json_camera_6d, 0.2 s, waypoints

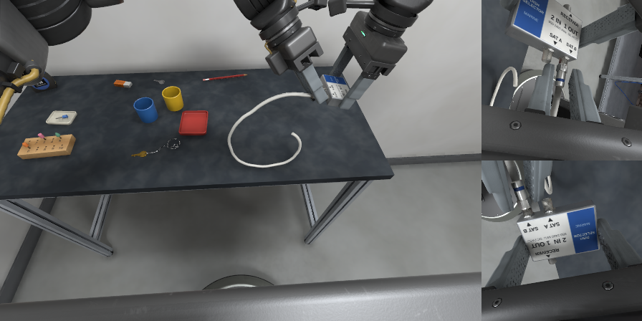R 201 -145 462, -21 56 80, -5 -82 57, 74. L 147 -127 439, 59 69 42, 14 43 -89, 18. Camera 1342, 0 -57 -82
{"right": {"position": [0.201, -0.145, 0.462], "rotation": [-0.976, -0.079, -0.205, -0.053, -0.822, 0.567], "gripper": 0.074}, "left": {"position": [0.147, -0.127, 0.439], "rotation": [0.798, -0.583, -0.151, 0.143, 0.426, -0.893], "gripper": 0.018}}

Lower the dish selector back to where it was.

{"right": {"position": [0.201, -0.145, 0.461], "rotation": [-0.976, -0.075, -0.206, -0.057, -0.821, 0.569], "gripper": 0.065}, "left": {"position": [0.149, -0.125, 0.440], "rotation": [0.730, -0.645, 0.226, 0.200, -0.115, -0.973], "gripper": 0.018}}
